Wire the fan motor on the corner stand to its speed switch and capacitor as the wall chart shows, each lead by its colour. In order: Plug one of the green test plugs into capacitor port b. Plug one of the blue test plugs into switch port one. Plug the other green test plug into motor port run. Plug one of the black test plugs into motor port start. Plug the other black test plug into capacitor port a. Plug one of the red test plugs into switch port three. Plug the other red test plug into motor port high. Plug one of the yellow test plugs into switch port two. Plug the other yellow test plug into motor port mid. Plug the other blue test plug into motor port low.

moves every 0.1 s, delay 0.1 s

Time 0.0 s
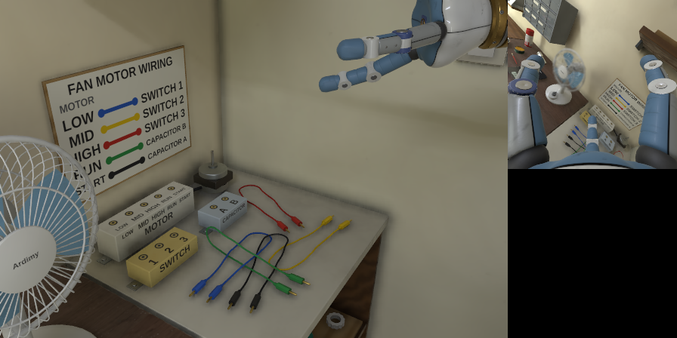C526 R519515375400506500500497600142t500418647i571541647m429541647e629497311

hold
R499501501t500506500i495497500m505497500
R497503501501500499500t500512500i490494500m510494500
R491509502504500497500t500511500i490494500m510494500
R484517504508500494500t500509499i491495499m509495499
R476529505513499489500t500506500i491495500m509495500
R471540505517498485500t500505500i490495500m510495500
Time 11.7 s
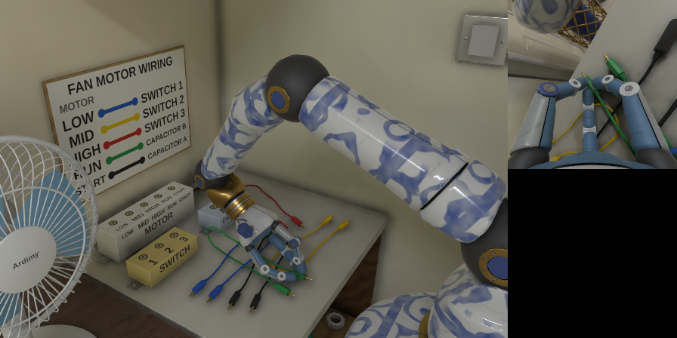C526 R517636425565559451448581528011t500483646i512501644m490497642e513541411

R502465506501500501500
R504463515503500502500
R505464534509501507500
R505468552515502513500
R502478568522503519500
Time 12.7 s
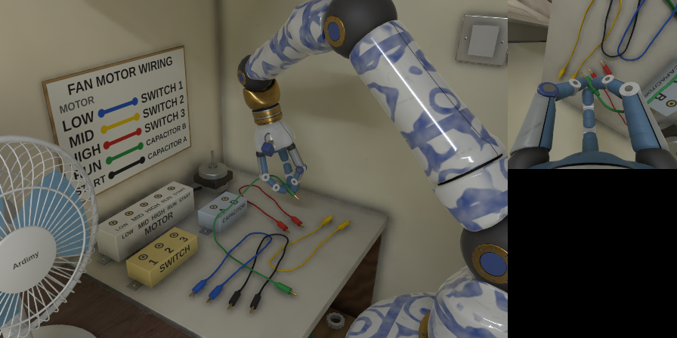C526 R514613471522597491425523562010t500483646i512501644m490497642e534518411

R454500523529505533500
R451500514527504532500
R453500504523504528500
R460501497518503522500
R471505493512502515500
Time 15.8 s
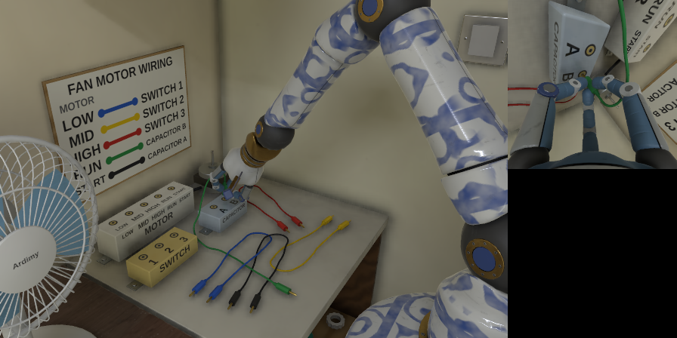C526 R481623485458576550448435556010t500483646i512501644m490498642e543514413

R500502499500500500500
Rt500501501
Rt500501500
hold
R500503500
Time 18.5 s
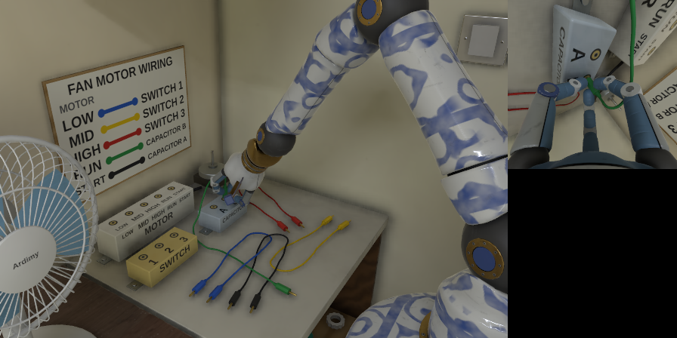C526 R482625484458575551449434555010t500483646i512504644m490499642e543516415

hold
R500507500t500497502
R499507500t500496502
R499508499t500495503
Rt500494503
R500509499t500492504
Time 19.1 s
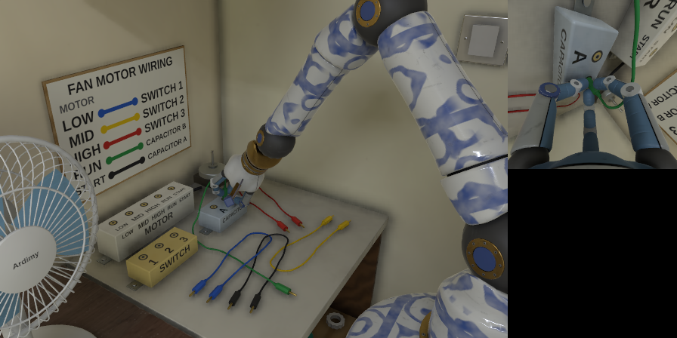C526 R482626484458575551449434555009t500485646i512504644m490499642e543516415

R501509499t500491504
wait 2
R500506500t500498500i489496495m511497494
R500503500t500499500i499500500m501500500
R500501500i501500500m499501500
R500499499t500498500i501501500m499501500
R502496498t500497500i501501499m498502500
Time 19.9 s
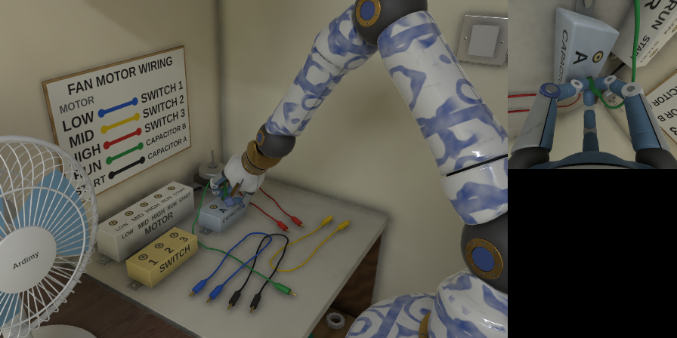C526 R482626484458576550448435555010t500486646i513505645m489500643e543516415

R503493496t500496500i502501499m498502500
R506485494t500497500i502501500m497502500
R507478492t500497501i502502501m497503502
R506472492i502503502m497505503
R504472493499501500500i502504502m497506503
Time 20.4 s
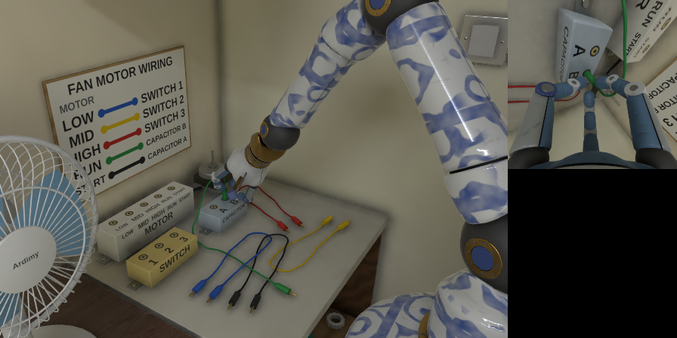C526 R484620482458576550449435556018t500481646i515506644m486502643e546511410

R501478490493502501500t500499500m497506502
R498485485486504503500
R495492474474509504500i501501500
R491497462464513505500
R489499453456517504500
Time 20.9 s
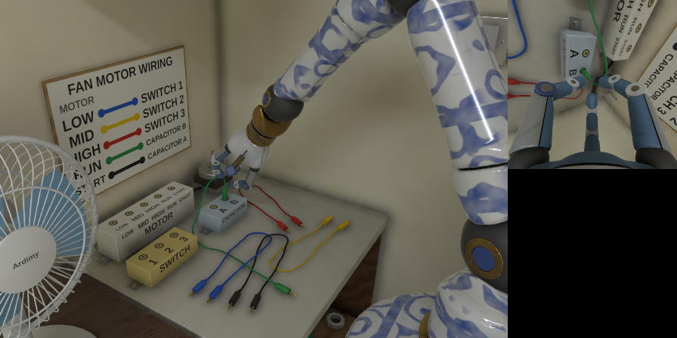C526 R484610473458583537456446572025t500479646i517510646m482510646e549505403

R489500450451519501500
R488501448449520497500
R487502447449520494500
R488502448450519490500
R489505450451517487500
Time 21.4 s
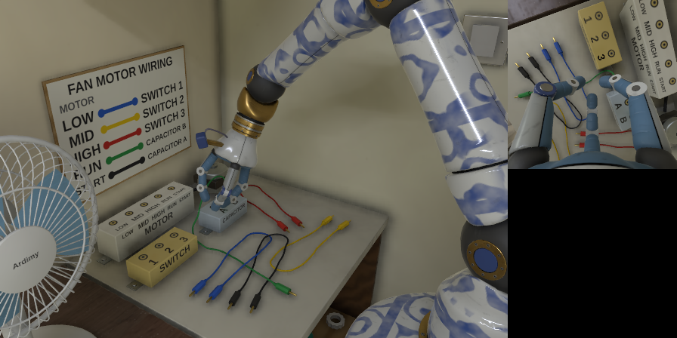C526 R478610445461588474490524597025t500479646i518510646m482510646e544510407

R490513455457514486500
R491523461464510487500
R494530474476506491500
R496534485486504495500
R499534494494502498500
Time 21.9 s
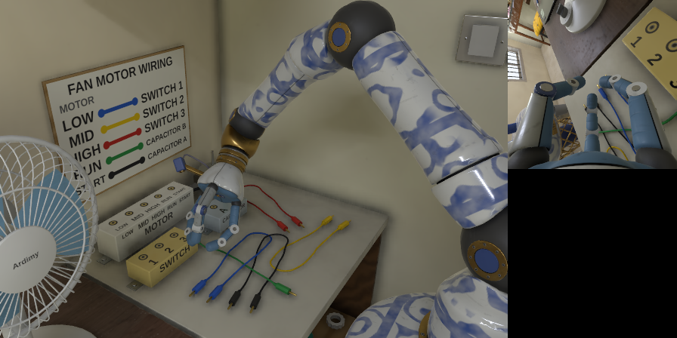C526 R473618422467562429521579558025t500479646i518510646m482510646e534526419

R500532498
R500524500
R500514500
hold
hold
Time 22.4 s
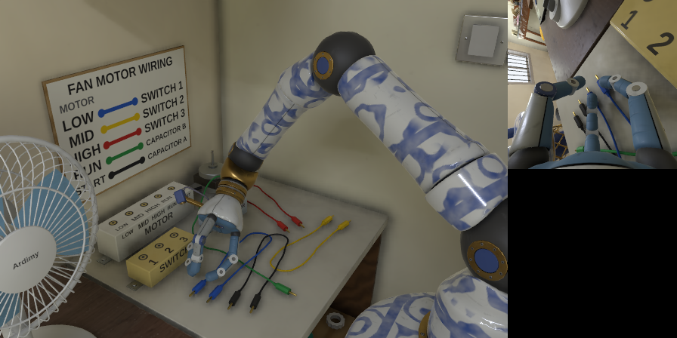C526 R472632420467558426523581553025t500479646i518510646m482510646e531536424

R500500500
hold
R500501500t500502500i499499500m501500500
R500503501500499499500t500505498i494497497m506497497
R501507501500498499500t500502500i499499500m501500500
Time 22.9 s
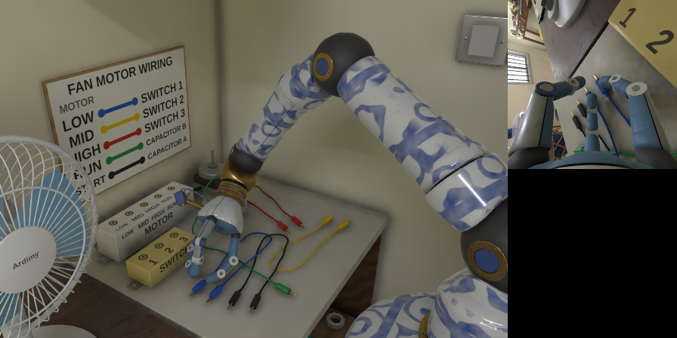C526 R472632420467559426524581554024t500480646i517510646m483510646e531537424

R500509501t500505498i493496497m507496497
R500509501t500511495i486492493m514492493
R500507500t500501500i499500500m500500501
R500505500t500494503i507504504m494504504
R500505500t500492504i509508506m491508506
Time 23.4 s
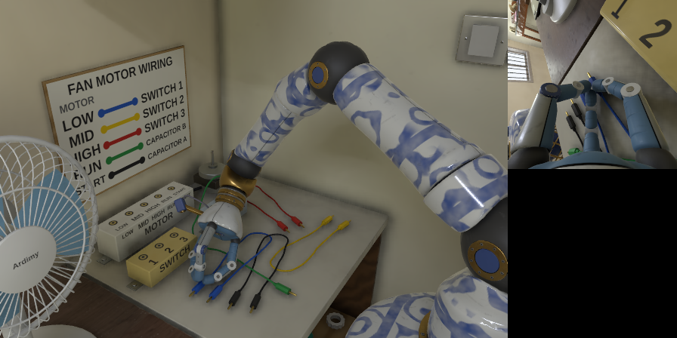C526 R473636420468559425523581554007t500487644i510504643m490503643e530540426

Ri506505503m493507504
R500502499i503503501
R500502499i503504501
Rm495506502
Ri503505502m495507502
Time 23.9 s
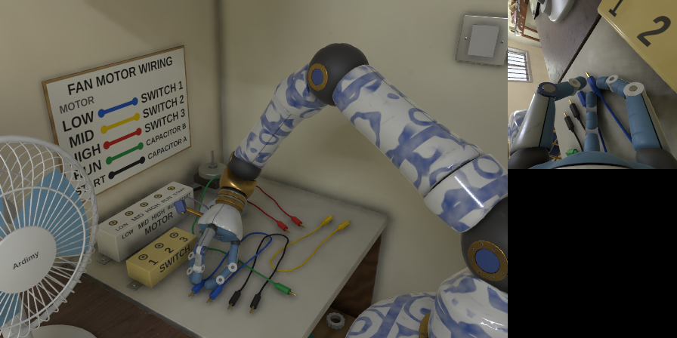C526 R473637420468559426523581554019t500481647i515507645m485507646e530541426

Rt500501500i490496500m508497500
Ri480490489m521490488
hold
Rt500501500i484495490m517495490
Ri485500493m515500493
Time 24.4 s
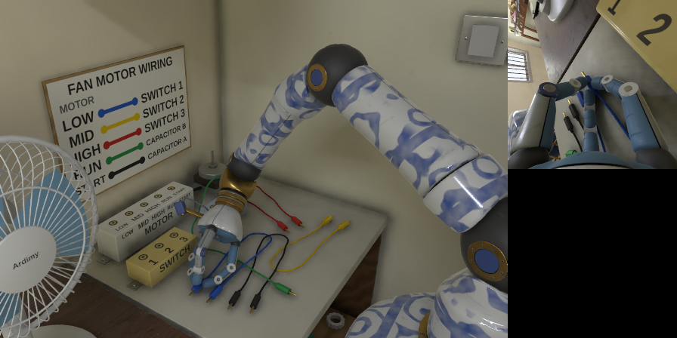C526 R473638420469559426523581554011t500482647i511500644m489500644e530541426

hold
hold
hold
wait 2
Ri479494486m521494486
Ri478494485m522493485
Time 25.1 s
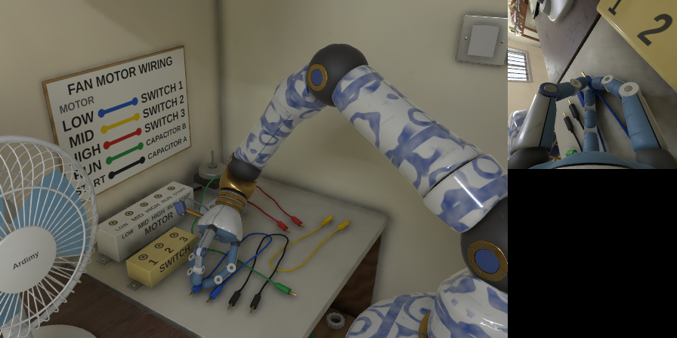C526 R473638420468559426523581554011t500483647i511501645m489502644e530541426

Ri478495486
Ri479497488m521496487
hold
Rt500501499m521497488
hold
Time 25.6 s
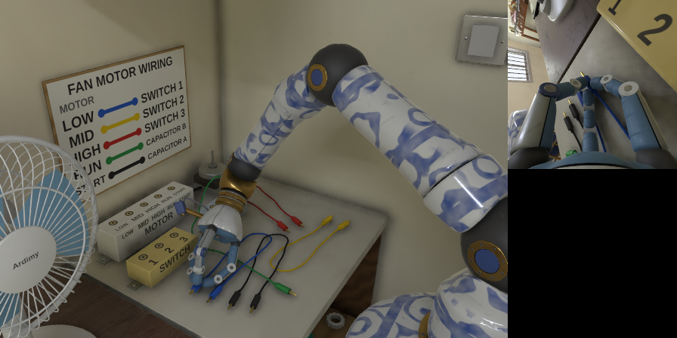C526 R473638420469559426523581554011t500483647i511499643m489499643e530541426

hold
hold
R500497500
R500492500
R500483500
R500474500
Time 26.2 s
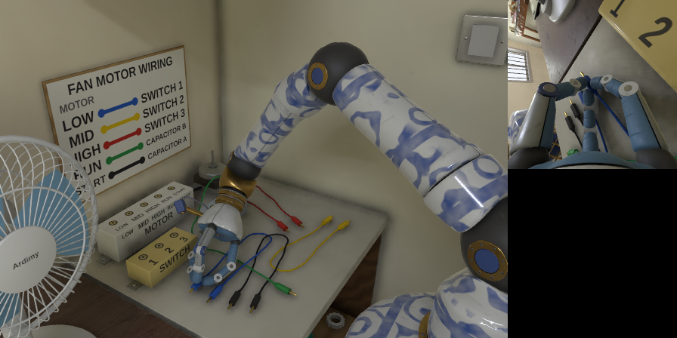C526 R473636420468559426523581554010t500483646i511499643m489499643e530540426

R499468499501499501500
R497466497502498502500
R491466492507496506500
R484468488513494511500
R477475486522490518500
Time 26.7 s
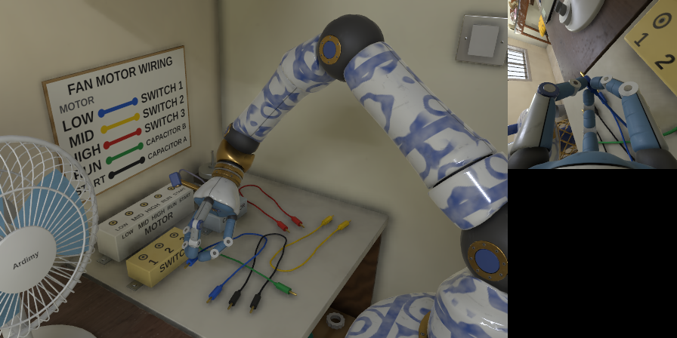C526 R471620419468561428518579559010t500483646i511499643m489499643e533528419

R471484485529485523500
R469491486535481524500
R469496488540479524500
R472498493542477521500
R476499499543476519500
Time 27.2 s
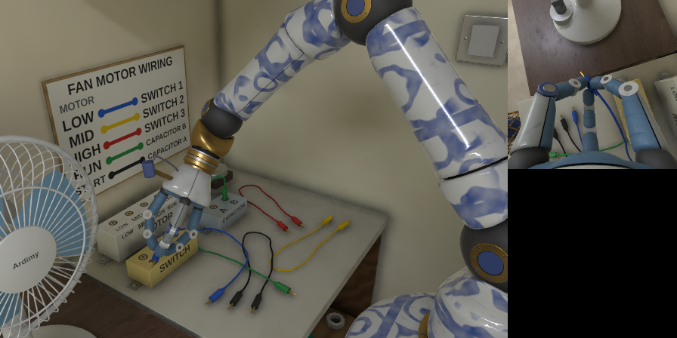C526 R456613413457579457472534590010t500483646i511499643m489499643e536512405

R482499509544476516500
R488499517544476512500
R491499521544476509500
R492500522542478506500
R496500521535483503500
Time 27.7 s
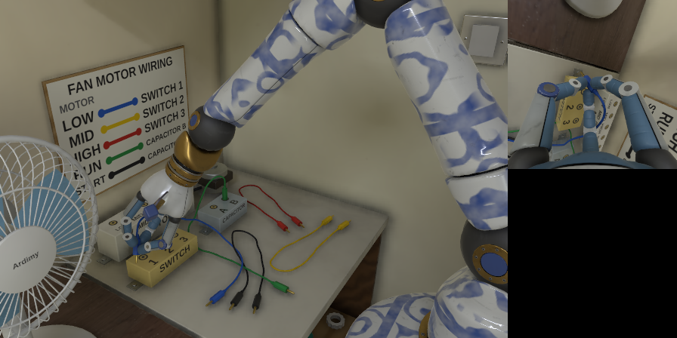C526 R446613419444583501435455561011t500483646i511499643m489499643e538506397

R499502519527487501500
R501505514517492500500
R502508509509497500500
R502508504
R501507502
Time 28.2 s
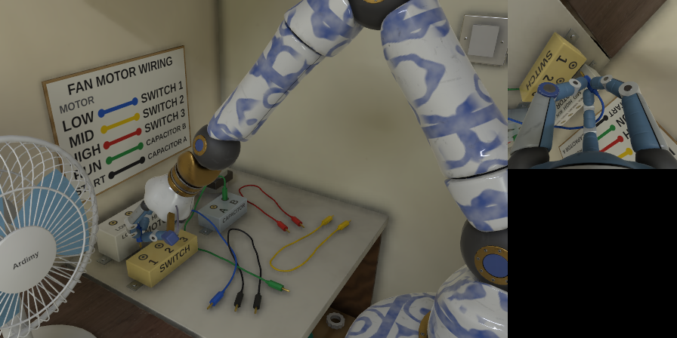C526 R445614428439576523427435522011t500483646i511499643m489499643e535507395

hold
R500501500
hold
hold
R500500500501500500500
R500502500
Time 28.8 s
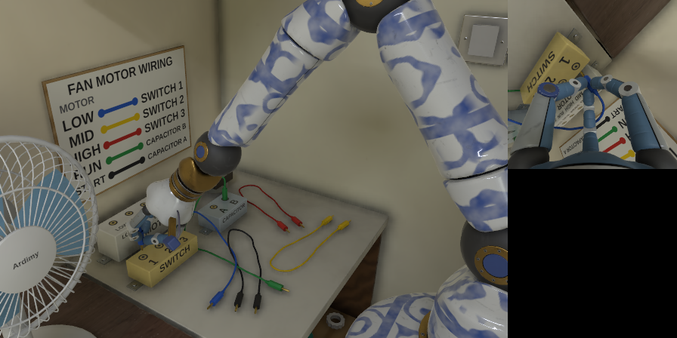C526 R445616429439576524427435522011t500483646i511499643m489499643e535508396

R501504500
R501505500501500501500
R501504500
R501504500
R501504500
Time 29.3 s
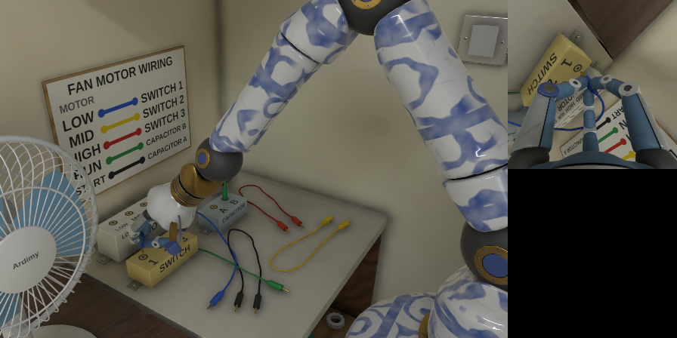C526 R445618429439575525428434520011t500483646i511499643m489499643e534509397

R501505500501500501500
R500505500
R499503501
R499502501
R499502502
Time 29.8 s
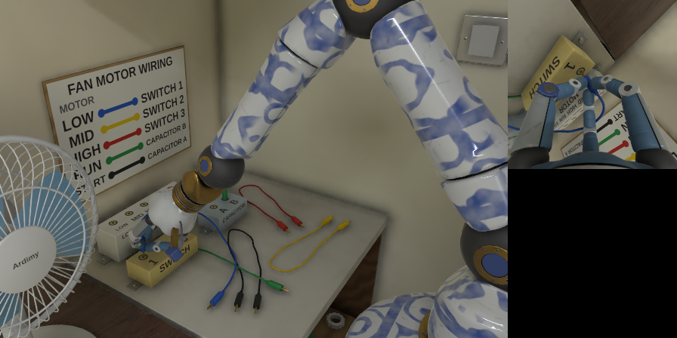C526 R446620429438574526428433520011t500483646i511499643m489499643e533510399

R498502502
R499503501
R500504500
R501505500
R500504500
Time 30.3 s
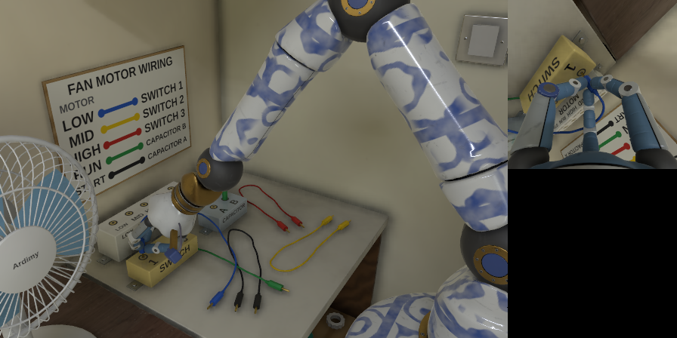C526 R445622429438574526428433520010t500483646i511499643m489499643e532511400

R500503500
hold
hold
hold
R500503500
R501506500
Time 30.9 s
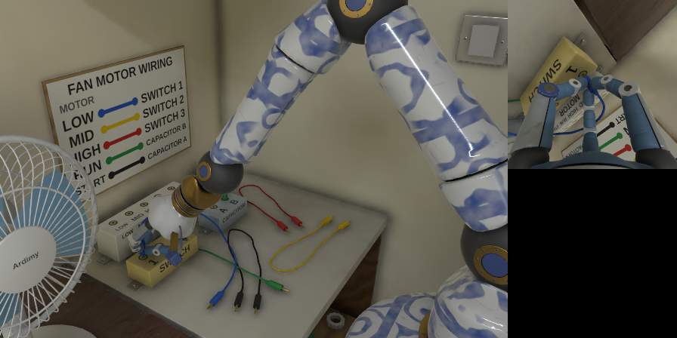C526 R445623429438574526428433520010t500483646i511499643m489499643e532512401

R501507500
R501508500
R501509500t500499501
R501510500
R501508501i479495488
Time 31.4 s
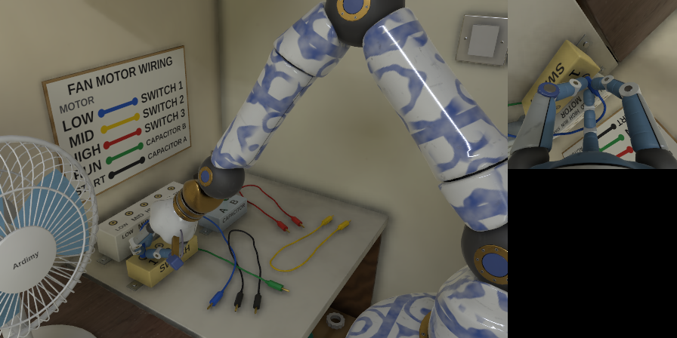C526 R445625429438574526428433519010t500483646i511501643m489500643e531513402

R501506501i480494487
R500507501i479493487
R499507500t500499500i479492487
R499507499
R500508499
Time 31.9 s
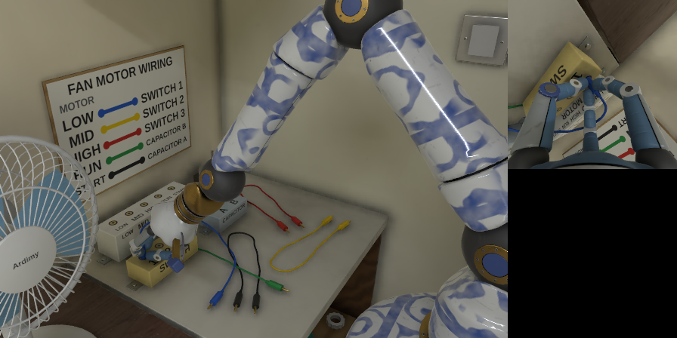C526 R446626429438574526429433519009t500484646i510502643m489500643e531514403

R501508500
hold
hold
R501504501t500498501i484494491m515495491
R501502500t500499500i494498497m506499497
R500500500i500501500m499500500
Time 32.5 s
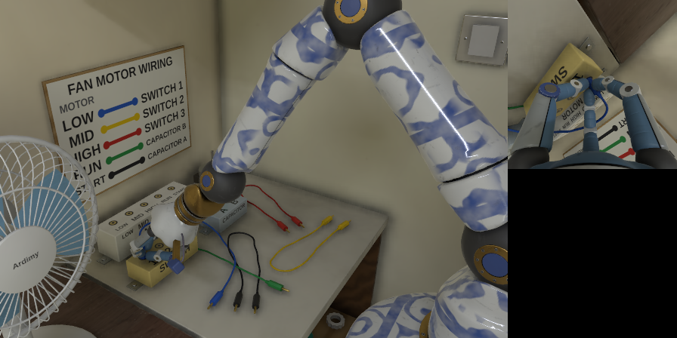C526 R446626429438574526428433519008t500485645i510502643m489500643e531514403

R500499500t500498500i501501500m499501500
R502496500t500497500i502502500m499502500
R504493499t500497500i502502500m498502500
R508487497i502502500m498502500
R510481496i503503501m497503501
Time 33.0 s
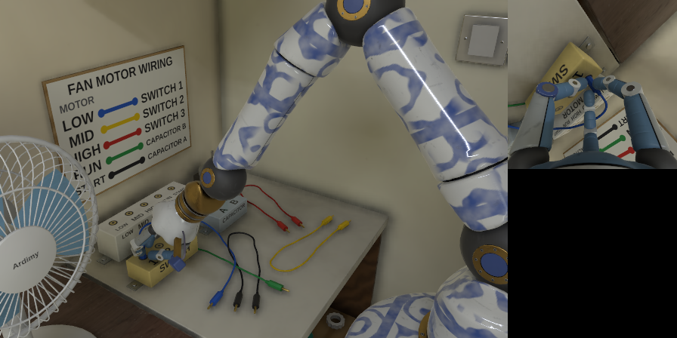C526 R447625429438574526428433520013t500482645i512503643m487501643e532512402

R510473496t500498501i504505502m497505502
R508472497500500499500i504505502m497506502
R510476498497500495500t500498501i503504502m497505502
R514484499493501489500i502503502m498504502
R522491498487502481500
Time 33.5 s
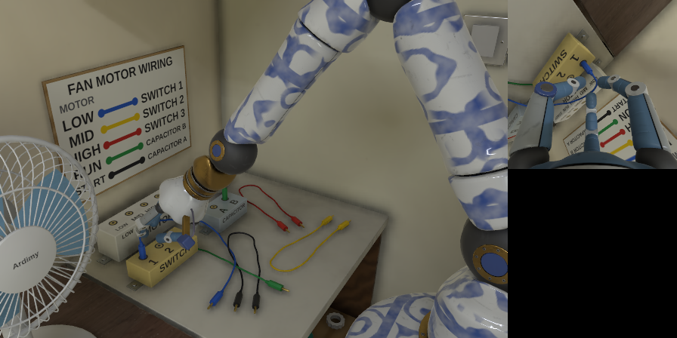C526 R452613427440576524426436521022t500480646i517508645m483508645e540504393

R532496496482504473500
R542498496479505465500
R548499498478506460500
R549501498478507458500
R550502497478507457500
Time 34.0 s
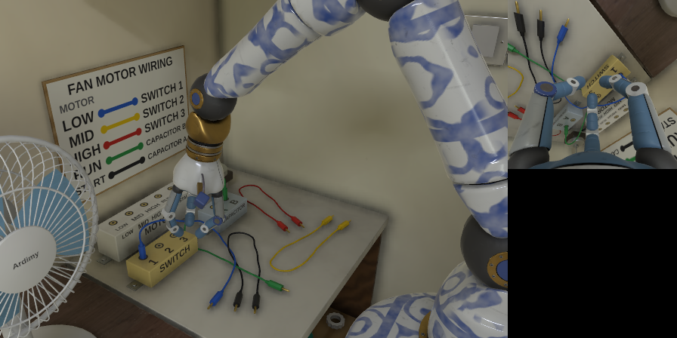C526 R471610424486599498409488539025t500479646i518510647m482510647e534503384

R549504496479506456500
R548507497481506457500
R542517497483505461500
R535526497486503468500
R524532498491501478500
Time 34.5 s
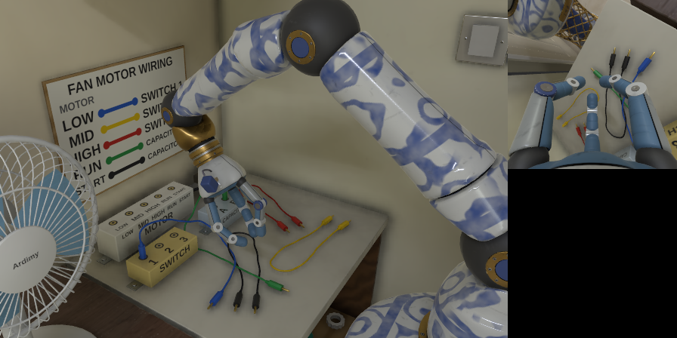C526 R498612421553576462435565539025t500479646i518510647m482510647e516523397

R513534499495501488500
R506533499
R502531500500500499500
R500522500
R500513500
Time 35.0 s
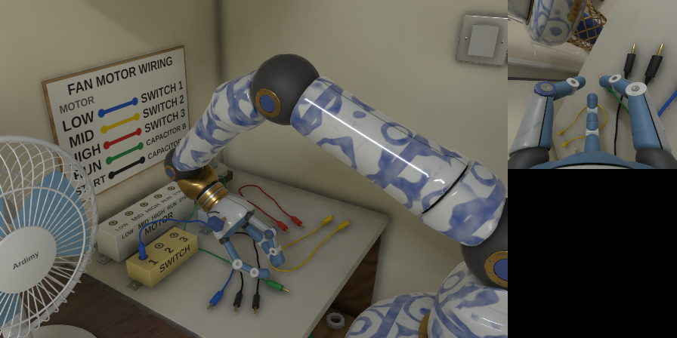C526 R505629420567559455452581533025t500479646i518510647m482510647e508541404

R500505500
hold
hold
R501503499500498500500t500502500i498499500m502499500
R501506498499497500500t500503499i495497498m505498498
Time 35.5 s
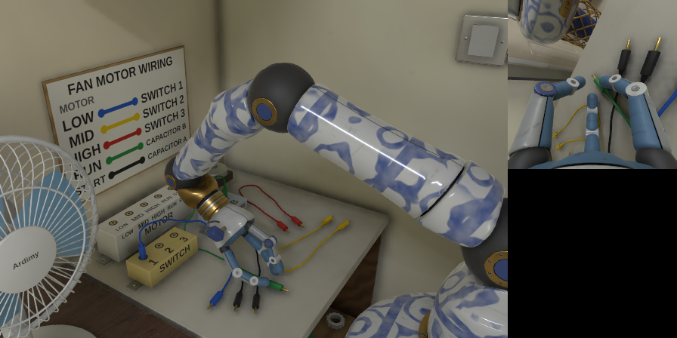C526 R505632420567559455451581533025t500479646i518510647m482510647e507543404

R500509498499497500500t500510496i486492493m514492493
R500509499t500502499i496498498m503498498
R500507500t500506498i492495496m508495496e496505497
R500506500t500496503i507505504m493505504
R500505500i507507504m493507504
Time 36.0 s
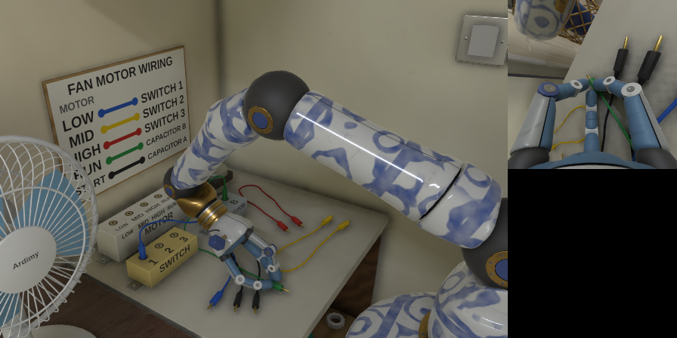C526 R506636420569559457450581531008t500487644i511503643m489503643e506546403

R500503500t500495502i508509505m492509505
R500502500i506508504
Ri506509503m494508504
hold
Ri506510503m493509504
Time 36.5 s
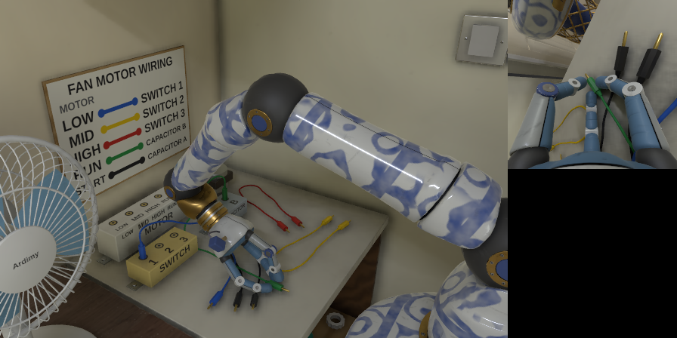C526 R506637420569559457450581531017t500482646i515506646m486506645e505546403

Ri506510503m493510504
Ri506511503m492510504
R500503499m492511504
R500504499i506512503
Rm491512504
Ri507513503
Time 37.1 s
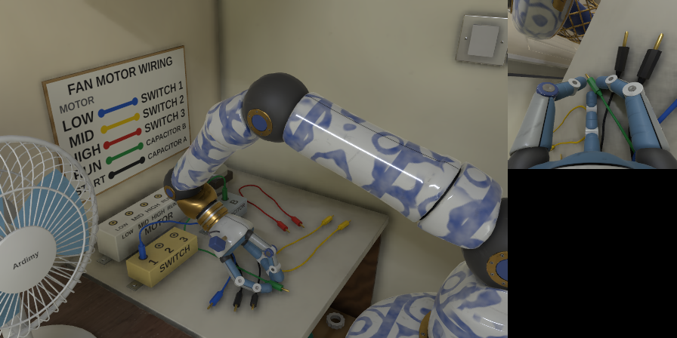C526 R506637420569559457450581531017t500482646i515506646m486506646e505546403

Ri507514503m491513505
R500505500m490514505
Ri507515503
Ri508515503m489515505
Rt500501500i495501501m505500501
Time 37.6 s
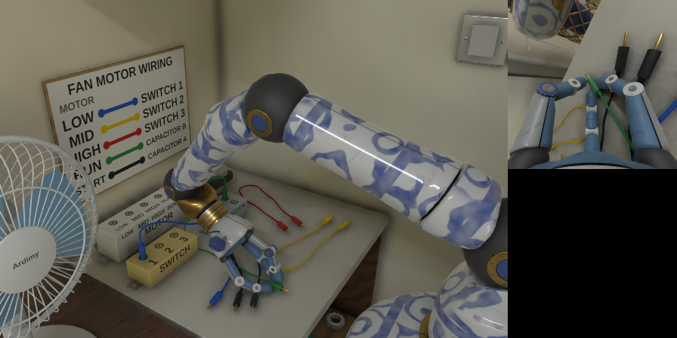C526 R506637420569559457450581531018t500482646i515506646m486506646e505547403

Ri479490488m520490488
hold
R501502499i482495490m516495490
Ri485501493m515499493
Ri485502494
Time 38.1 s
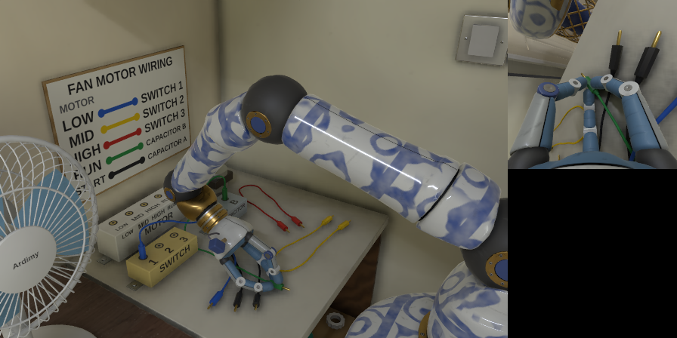C526 R505638420569559457450581531011t500482646i512499643m489500643e505547403

hold
hold
hold
hold
hold
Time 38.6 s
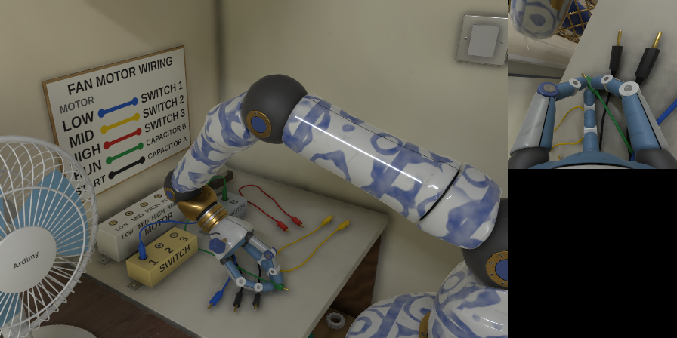C526 R506638420569559457450581531011t500482646i512500644m489500644e505547403

Ri478496486m521495486
Ri477496485m522495485
hold
Ri478497487m521497487
Rt500501500
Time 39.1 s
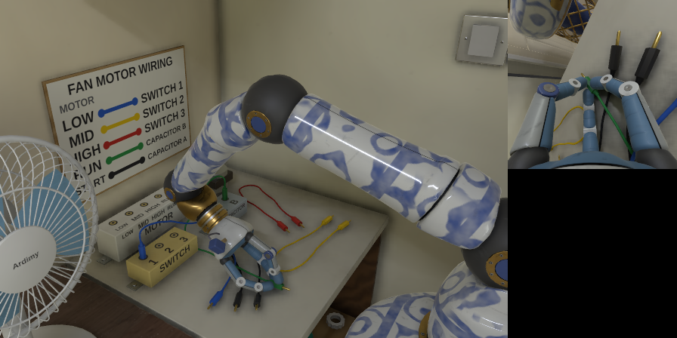C526 R506638420569559457450581531011t500482646i511498643m489499643e505547403

Rt500502500
hold
hold
hold
R500498500
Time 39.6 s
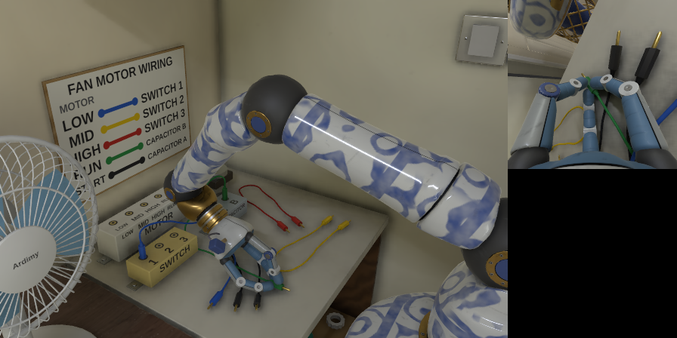C526 R506638420569559457450581531010t500483647i511498643m489499643e505547403

R500494500
R500486500
R500477500
R499468501501500501500
R497462503502500502500
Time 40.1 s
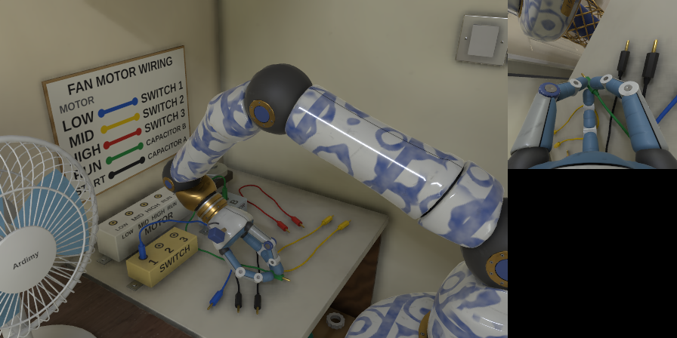C526 R505631420568559457450581531010t500483647i511498643m489499643e506543402

R490458510505500507500
R480458519508500513500
R470458529513501520500
R461459537517501525500
R456463542519501529500
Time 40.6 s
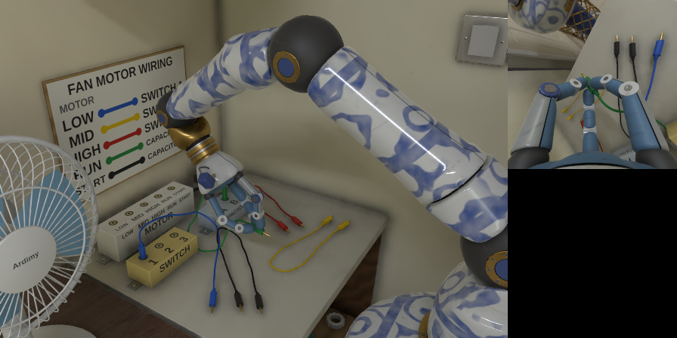C526 R494609430551580468433560543010t500483647i511498643m489499643e514527399

R453471544521500532500
R452481546522500534500
R452490545521501534500
R451497546521501534500
R451500545521500533500
